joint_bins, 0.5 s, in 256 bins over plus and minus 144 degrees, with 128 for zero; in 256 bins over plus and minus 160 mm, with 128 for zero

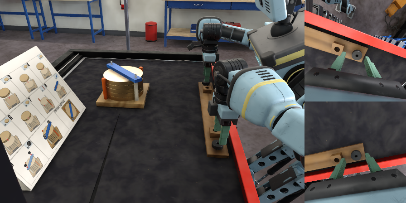R joints 121 35 -77 129 101 -100 -90, 360 -121 62, 0 -2 -100, 9 -100 2, 59. L joints 149 80 -104 141 106 -96 72, 318 323 63, 0 0 -100, -19 98 0, 57. Torso joints 390. Base. Camera 409 950 528, 17 -85 -50, -98 -19 -1

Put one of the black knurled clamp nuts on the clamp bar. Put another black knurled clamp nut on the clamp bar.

125 129 126 130 123 130 128 23 124 129 126 128 123 130 127 22 128 128 128 128
